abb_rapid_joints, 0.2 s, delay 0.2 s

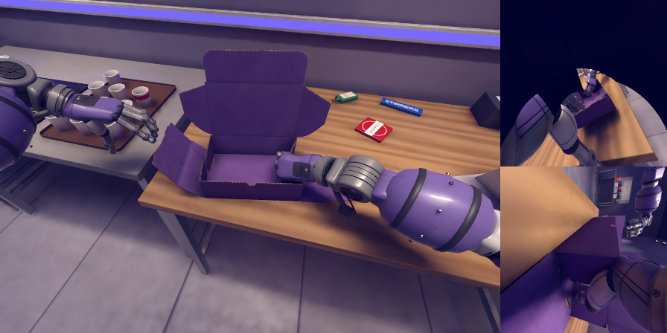R joints 71 49 -65 106 36 -25 -44, 575 -102 27, 81 -2 -58, 1 100 -1, 0, tips 17 37 122, 20 50 125, 5 47 125, -12 45 120. L joints 83 44 -30 57 111 -96 -83, 553 273 126, 2 -38 -93, -4 93 -38, 96, tips 15 19 119, 21 -95 127, 4 -96 125, -12 -97 121. Torso joints 379. Base. Head 0 49. Camera 178 1 475, 65 0 -76, 0 -100 0
T_ROB_R: MoveAbsJ [70.5,49.3,-64.9,106.4,36.1,-24.5,-43.7], vmax, fine, tool0;
T_ROB_R: g_MoveTo 0.0;
T_ROB_R: Set_thumb [16.7,37.4,121.5];
T_ROB_R: Set_index [20.2,50.2,124.8];
T_ROB_R: Set_middle [5.2,47.0,124.8];
T_ROB_R: Set_ring [-11.7,44.9,120.1];
T_ROB_L: MoveAbsJ [82.8,44.1,-30.4,57.1,110.5,-96.2,-83.2], vmax, fine, tool0;
T_ROB_L: g_MoveTo 96.0;
T_ROB_L: Set_thumb [15.5,18.8,119.0];
T_ROB_L: Set_index [20.6,-95.1,127.2];
T_ROB_L: Set_middle [3.9,-96.3,125.1];
T_ROB_L: Set_ring [-12.3,-97.1,121.2];
Set_torso [378.8];
Set_base [0.0,0.0,0.0];
Set_head [0.1,49.3];

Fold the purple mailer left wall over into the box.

T_ROB_R: MoveAbsJ [65.4,48.3,-62.4,104.4,29.3,-19.5,-43.4], vmax, fine, tool0;
T_ROB_R: Set_thumb [19.4,63.9,108.9];
T_ROB_R: Set_index [19.3,32.6,116.0];
T_ROB_R: Set_middle [4.8,38.2,119.4];
T_ROB_R: Set_ring [-11.3,42.9,119.0];
T_ROB_L: MoveAbsJ [79.0,47.4,-30.4,59.5,112.6,-91.1,-82.6], vmax, fine, tool0;
T_ROB_L: Set_thumb [15.5,17.3,120.2];
T_ROB_L: Set_index [20.6,-104.1,125.2];
T_ROB_L: Set_middle [3.9,-96.5,124.7];
T_ROB_L: Set_ring [-12.3,-96.9,121.3];
Set_base [0.1,0.0,0.0];
Set_head [0.2,49.3];
